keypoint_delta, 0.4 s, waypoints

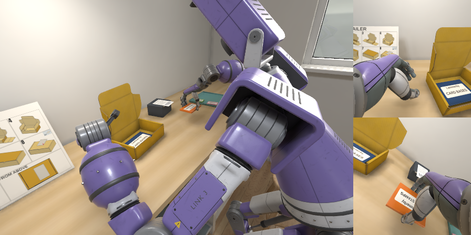R 57 411 939, -3 100 1, -83 -3 55, 70, tips 15 2 124, 21 87 125, 4 88 125, -12 87 121. L -281 375 555, 13 81 57, 91 13 -39, 32, tips 15 -23 124, 24 -70 125, 6 -70 125, -10 -40 66. Base. Camera 516, -2 45 89, 100 4 0

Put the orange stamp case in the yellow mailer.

R382499410490499511511499490t500517500i500491500m500495500r500497500 L500500500504501498496499502t500500500i500500500m500499500r500500500 B500500500
